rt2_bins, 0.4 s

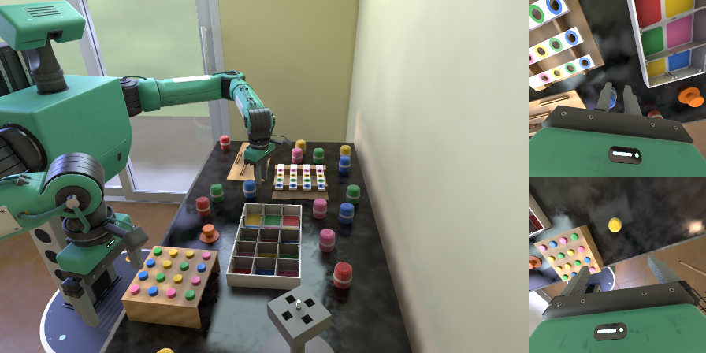R 509 -415 241, 0 0 -100, 0 -100 0, 110. L 577 200 103, 0 0 -100, -32 -95 0, 23. Base. Camera 873 -715 684, -25 82 -51, 96 28 -4

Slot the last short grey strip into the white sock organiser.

0 128 129 128 128 128 128 0 98 198 128 126 127 76 202 128 128 128
